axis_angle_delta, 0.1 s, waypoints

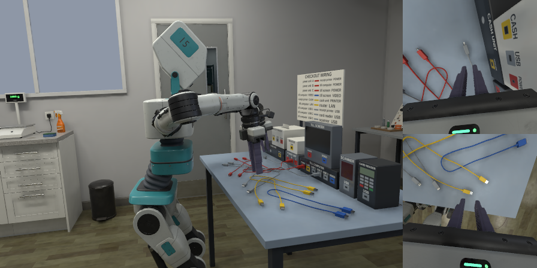R 388 -315 145, 11 2 -99, 20 -98 1, 27. L 571 345 74, 21 10 -97, 98 4 22, 16. Base. Camera 192 -1325 444, -1 99 -15, 100 0 -5

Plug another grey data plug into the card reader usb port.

right position: 0.0 0.0 0.0; rotation: 0.32 0.01 0.95 0.5
left position: 0.7 0.2 -2.5; rotation: -0.01 -0.14 0.99 9.8
base: 0.0 0.0 0.0
